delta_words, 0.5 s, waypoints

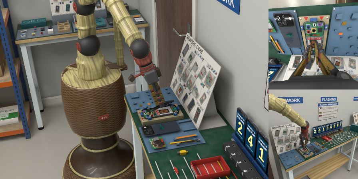R 59 908 1533, 28 96 -3, -20 9 98, 12. Base. Camera 1782, -3 48 88, 100 7 0

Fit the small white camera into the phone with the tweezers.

R right 11 down 20 tipaway 2 tipleft 15 close 1 B500500500
